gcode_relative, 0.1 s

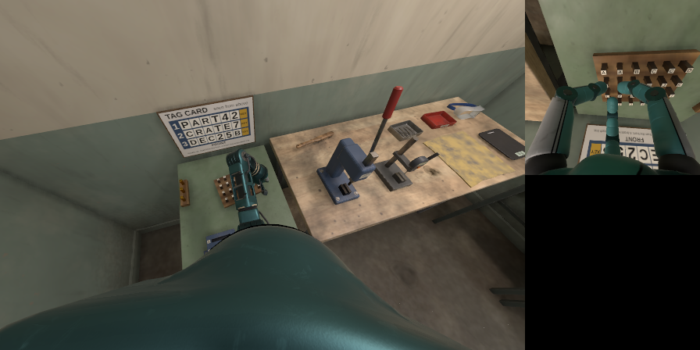R 522 96 117, 23 10 -97, -2 100 10, 20, tips 0 -19 152, 16 9 152, -16 9 152. Base. Camera 99 9 844, 53 7 -84, 12 -99 0

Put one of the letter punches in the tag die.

G91 G1 X13.3 Y10.5 Z-4.1 A0.2 B0.8 C0.5 S20.3
